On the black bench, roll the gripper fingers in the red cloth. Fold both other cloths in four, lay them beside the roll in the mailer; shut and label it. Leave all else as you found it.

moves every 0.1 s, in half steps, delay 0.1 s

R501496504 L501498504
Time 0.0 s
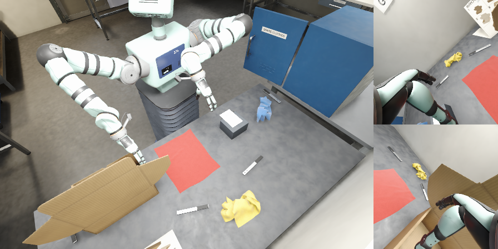C552 R434674345500600501565500424081t513490603i518589604m503590605e373586400 L510654397500600500435500576081t513510603i518411604m503410605e554600460

E508500
E530500
E561500
E593500
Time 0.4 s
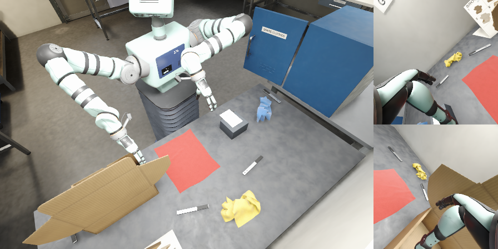C552 R434674345500600501565500424081t513490603i518589604m503590605e373585400 L510654397500600500435500576081t513510603i518411604m503410605e554600460

E620500
E639500
E648500
E645499
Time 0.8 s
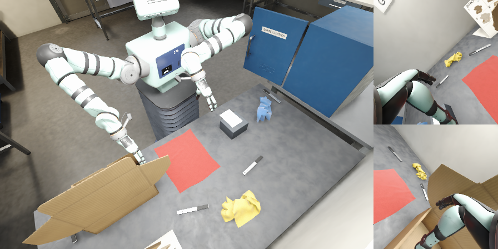C552 R434674345500600501565500424081t513490603i518589604m503590605e373586400 L510654397500600500435500576081t513510603i518411604m503410605e554600460

E631499
E607500
L500496503 E575500
hold
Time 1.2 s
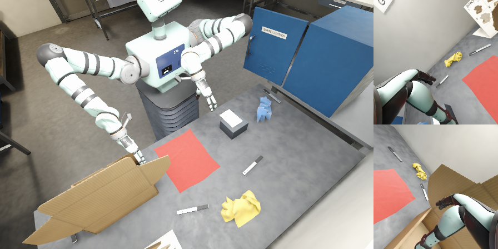C552 R434674345500600501565500424081t513490603i518589604m503590605e373585400 L510654397500600500435500576081t513510603i518411604m503410605e554600460

hold
hold
hold
hold
hold
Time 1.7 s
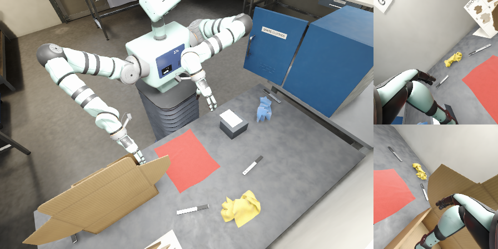C552 R434674345500600501565500424081t513490603i518589604m503590605e373586400 L510654397500600500435500576081t513510603i518411604m503410605e554600460

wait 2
R499496503 L499502503e496494500
Re503502505 L499508503e492490502
Re506506510 L500512504e492494502
R500494504e503510514 L502518503e494500501
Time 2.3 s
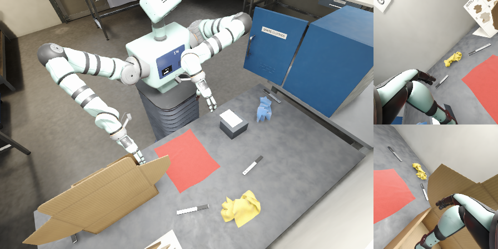C552 R433674345500600501565500424081t513490603i518589604m503590605e374586401 L509656397500600500435500576081t513510603i518411604m503410605e553598460

Re500516516 L501522502e495506498
Re496524518 L501526502e495512498
Re493532520 L500530504e496516498
Re491536521 L499532503e495520496
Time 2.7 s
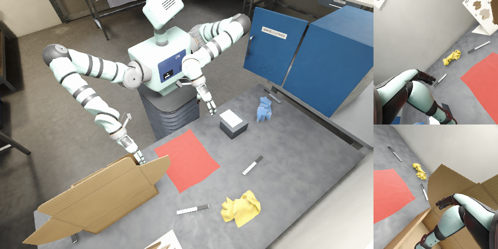C552 R434674345500600501565500424081t513490603i518589604m503590605e374591406 L510663397500600500435500576081t513510603i518411604m503410605e552601460

Re491538521 L499534503500500500500e495522496
Re494540522 L499538503e497524495
Re494542522 L502538503e497526495
Re496544521 L502538503e497526495
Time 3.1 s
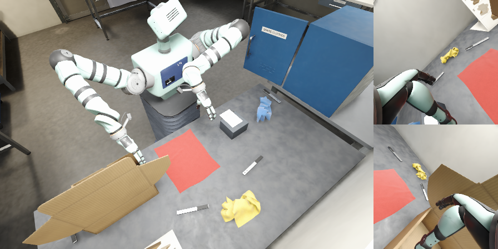C552 R434674346500600501565500424081t513490603i518589604m503590605e372599411 L510672397500600500435500576081t513510603i518411604m503410605e551606459

Re497546520 L499538503e496526493
Re495550516 L499536503e496528493
Re491558512 L499532503e499526494
Re484562504 L499530503e497524495
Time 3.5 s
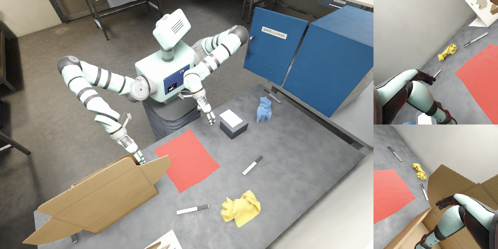C552 R434674346500600500565500424081t513490603i518589604m503590605e371610416 L510681397500600500435500576081t513510603i518411604m503410605e551612457

R499498503e484562500 L500528504e497520495
Re488554495 L500524504e496516498
Re492546493 L499520503e494512497
Re493534492 L499514503e495508498
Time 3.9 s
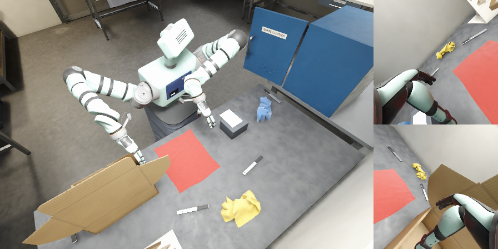C552 R434674345500600500565500424081t513490603i518589604m503590605e368623416 L510687397500600500435500576081t513510603i518411604m503410605e550615457

R501500502e498524492 L498508505e493504499
Re499514494 L498504505e492498502
R500498504 Le494496501
hold
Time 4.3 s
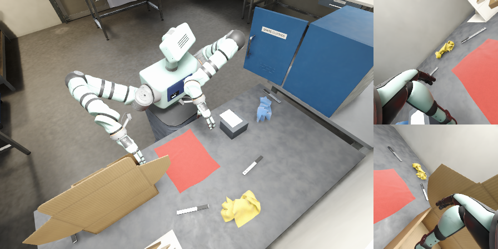C552 R434674345500600501565500424081t513490603i518589604m503590605e367626416 L510689397500600500435500576081t513510603i518411604m503410605e548614458

hold
hold
L501498502
L505496504
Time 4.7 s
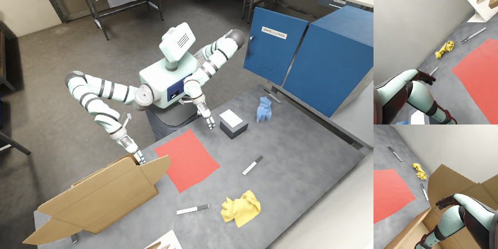C552 R434674346500600501565500424081t513490603i518589604m503590605e367626416 L510689397500600500435500576081t513510603i518411604m503410605e548614458

L514496513500496500500
L529492523500492500500t500499500i500501500
L547488535497488499500t500493502i500504501m500503500
L562486545499484498500t500497501i500503501m500504500
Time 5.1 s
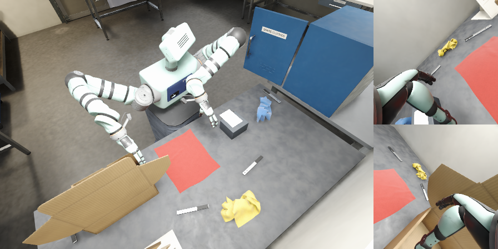C552 R434674345500600501565500424081t513490603i518589604m503590605e367626416 L516688401500600499431500572081t513509604i518413605m503411605e552612463

L569482548500480500500
L572482549500480500500t500499500i500502500m500503500
L572482551502480499500t500496501i500504501m500501500
L572482551502480499500t500499500i500501500m500501500
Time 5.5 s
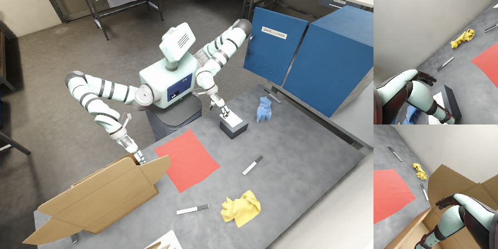C552 R434674346500600501565500424081t513490603i518589604m503590605e367626416 L531684412500600499421500561077t513505605i518416606m503415605e560610477

L572484551502480499500t500496501i500503501m500502500
L574484550502480499500t500488501i500508501m500505500
L572484551502480499500t500498500i500503500m500504500e535514565
L572484551502480499500t500497500i500501500m500502500
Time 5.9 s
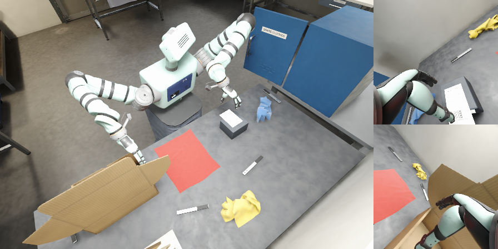C552 R434674346500600501565500424081t513490603i518589604m503590605e367626416 L547681422500600499413500549064t513497606i518422607m503419605e568612492

L572488549502480499500t500506499i500496499m500501500
L572492549499480498500t500500499i500501499m500504500
L570496550499480498500
L570498550502480499500i500503499m500504500
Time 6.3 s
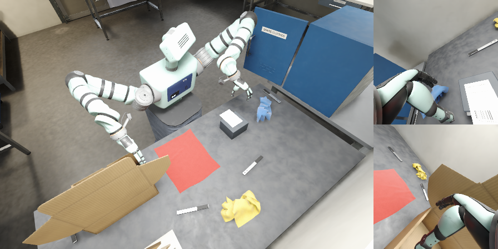C552 R434674346500600501565500424081t513490603i518589604m503590605e367626416 L563680433500600499406500535066t513500605i518422605m504422605e573617507

L569500548502480499500t500498500i500501500m500501500
L567504549502480499500t500491501i500507501m500504500
L570510550501478497500t500499500i500502500m500501500
L570512550501474497500t500497500i500504500m500504500
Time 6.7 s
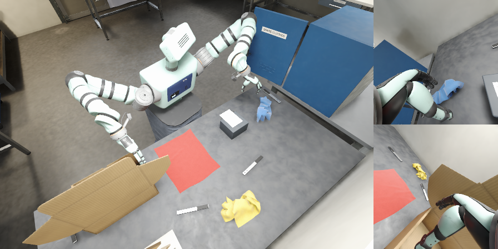C552 R434674346500600501565500424081t513490603i518589604m503590605e367626416 L578681443500600499402500521056t513495605i518426606m504425605e577624519

L568516551502472499500i500501500m500502500
L570520550502472499500t500490500i500506500m500505500e514540536
L569524548501474497500t500499500i500502500m500502500
L567528549501474497500i500499500
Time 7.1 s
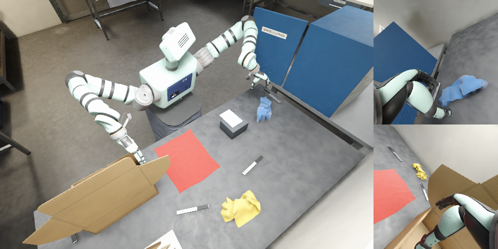C552 R434674346500600501565500424081t513490603i518589604m503590605e367626416 L594686454500600500400500500049t513490605i518430606m504428605e579632528

L565530550500472500500t500495499i500504499m500504499
L564532549500472500500t500502500i500501500m500501500
L564534549501474497500t500501500i500500499
L564534549501474497500t500493499i500505500m500504500
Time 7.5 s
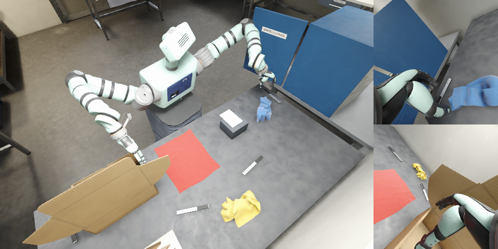C552 R434674346500600501565500424081t513490603i518589604m503590605e367626416 L608694464500600500402500480049t513491605i518431605m504430605e579638534

L564534549501474497500t500500499i500501500m500501500
L562534548499474498500t500496499i500503500m500503500
L561534546500474500500t500496500i500504500m500503500
L553528541502478499500t500499500i500501500m500501500
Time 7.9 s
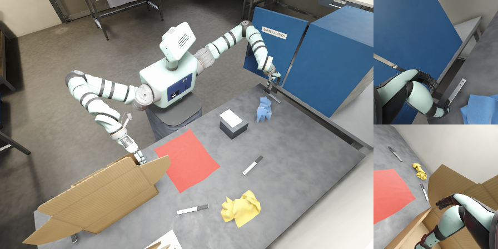C552 R434674346500600501565500424081t513490603i518589604m503590605e367626416 L622702474499600500408499461041t513488604i518434605m504433605e580642536

L537518529501484497500t500497500i500502500m500501500
L522510518499490498500t500501500i500499500
hold
hold
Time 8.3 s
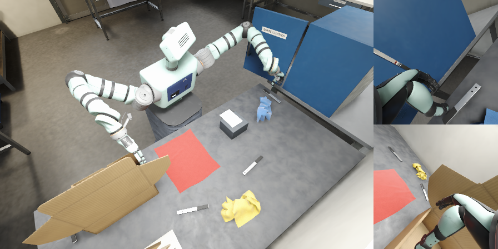C552 R434674346500600501565500424081t513490603i518589604m503590605e367626416 L628705479500600500412500453039t513486604i518435605m504434605e580643536

hold
L500496500
Li500501500m500501500
L498504501
L498512501t500499500
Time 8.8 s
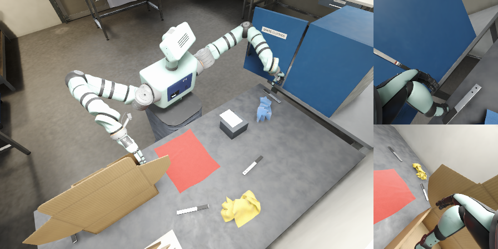C552 R434674346500600501565500424081t513490603i518589604m503590605e367626416 L628705479500600500412500453039t513487604i518435605m504434605e580643536

L497524499500498500500t500497500i500501500
L496538498500496500500t500491499i500505500m500503500
L495546496t500497500i500503500
L495548496500496500500t500494500i500504500
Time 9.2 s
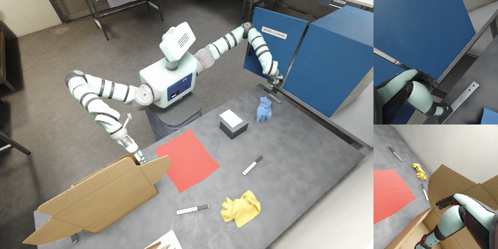C552 R434674346500600501565500424081t513490603i518589604m503590605e367626416 L628713478500600500412500452033t513482604i518438605m504436605e582643532

L496542498t500502500i500501500
L497534499t500498500i500502500m500501500
L498526501t501490498i500507499m500504499e508516491
L497520502t500501500i501500500m499500500e507518496
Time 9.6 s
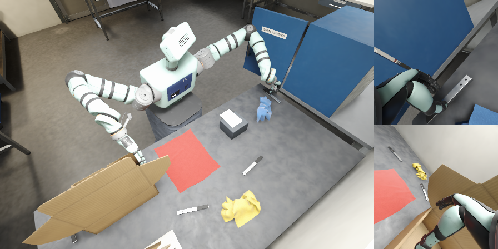C552 R434674346500600501565500424081t513490603i518589604m503590605e367626416 L627722477500600500413500451029t513481604i518440605m504438605e584645529

L497518502i500498500m500501500e505508493
L498516501t499506501e505502488
L500512500e504502491
L498508501e503504494
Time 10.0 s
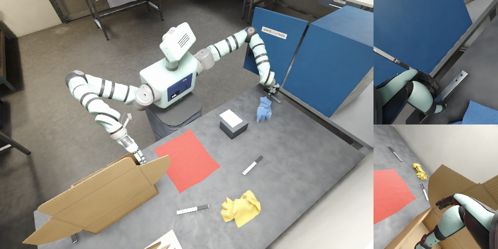C552 R434674346500600501565500424081t513490603i518589604m503590605e367626416 L627727477500600500413500451029t513481604i518440605m504439605e585647527

hold
hold
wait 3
L498496501
L498496504
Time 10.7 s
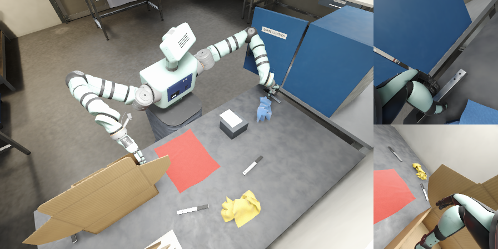C552 R434674346500600501565500424081t513490603i518589604m503590605e367626416 L627728477500600500413500451030t513482604i518439605m504439605e585647527

hold
L498496501
hold
Lt500498500i500501500m500501500
Lt500495500i500504500m500504500
hold
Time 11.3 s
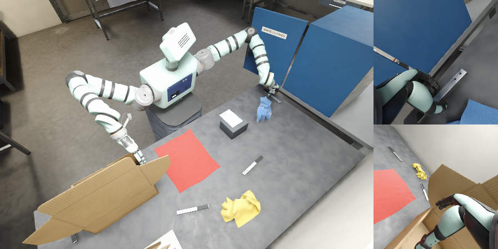C552 R434674346500600501565500424081t513490603i518589604m503590605e367626416 L627727477500600500413500451029t513481604i518440605m504440605e585647528

Lt500496500i500504500m500504500
Lt500496500i500504500m500504500
Li500504500m500504500
Lt500497500i500504500m500504500
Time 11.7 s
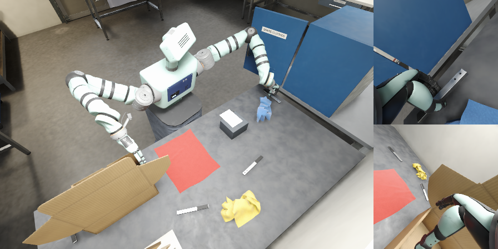C552 R434674346500600501565500424081t513490603i518589604m503590605e367626416 L627727477500600500413500451019t513476604i518445605m504445605e585647528

Lt500496500i500504500m500504500
Lt500496500i500504500m500504500
Lt500499500i500501500m499500500
Lt501491497i500505498m500502499
Lt502483494i500509497m500504498
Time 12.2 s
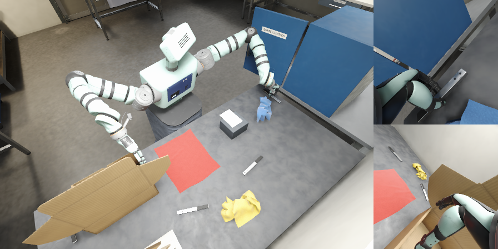C552 R434674346500600501565500424081t513490603i518589604m503590605e367626416 L627727477500600500413500451014t513474605i518448605m503448605e585647528

Lt502480492i499512495m501506497
Lt502482493
Lt501482493i499513495m500508497
hold
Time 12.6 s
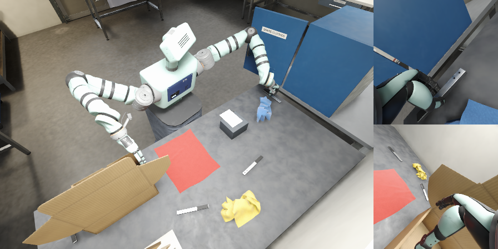C552 R434674346500600501565500424081t513490603i518589604m503590605e367626416 L627727477500600500413500451011t513472604i517448605m504448605e585647528

hold
L498494501
L498490501
L498486501
L498482501
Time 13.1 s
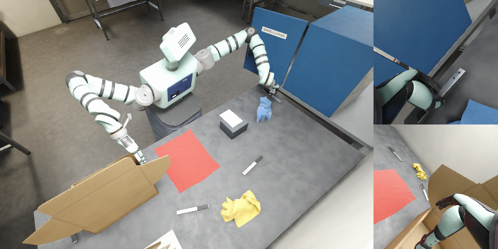C552 R434674346500600501565500424081t513490603i518589604m503590605e367626416 L627726477500600500413500451011t513472604i517449605m503448605e585647528

L499480503
L499476503
L496468500
L491458500
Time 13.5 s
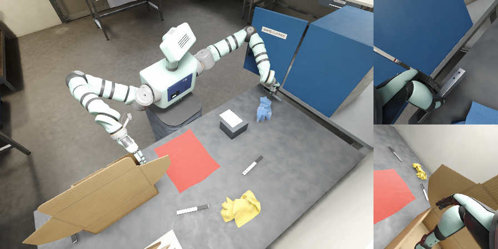C552 R434674346500600501565500424081t513490603i518589604m503590605e367626416 L627722477500600500413500451011t513472604i517449605m503448605e584646530

L489448501
L488446502
L488448502
L489450501
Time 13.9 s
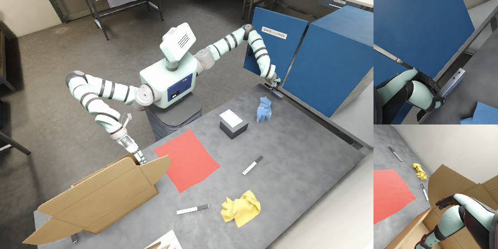C552 R434674346500600501565500424081t513490603i518589604m503590605e367626416 L625712477500600500413500451011t513472604i517449605m503448605e581644534

L491462500
L494476501
L497486502
hold
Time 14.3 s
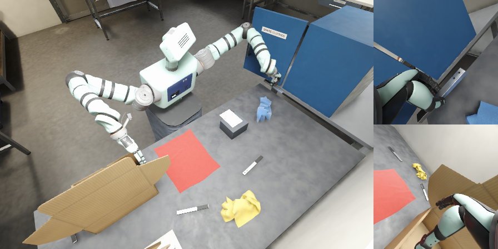C552 R434674346500600501565500424081t513490603i518589604m503590605e367626416 L623705477500600500413500451011t513472604i517449605m503448605e581644536

hold
L490492494500504500500
L478482485500508500500
L461470472500514500500
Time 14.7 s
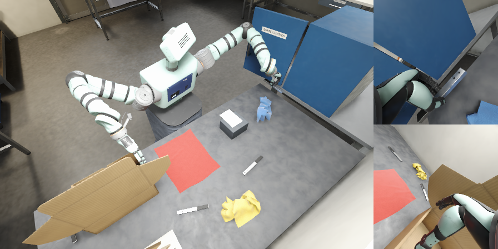C552 R434674346500600501565500424081t513490603i518589604m503590605e367626416 L622704476500600500412500452011t513472604i517449605m503448605e580644536

L447460459500520500500
L438456452500524500500
L435456450500524500500
L431464447500524500500
